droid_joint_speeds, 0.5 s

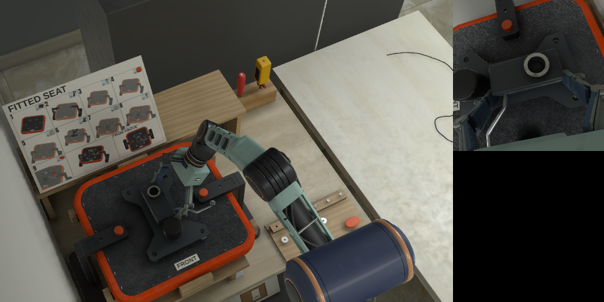R joints -25 40 -20 97 58 57 60, 542 244 266, -1 54 -84, 100 2 0, 124. Torso joints 409. Base. Camera -265 526 1865, 46 -27 -84, -47 -88 3

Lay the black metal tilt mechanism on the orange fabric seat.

[-0.01, -0.01, 0.00, 0.02, 0.02, -0.03, 0.01, 0.20, 0.000, 0.000, 0.000, 0.000]
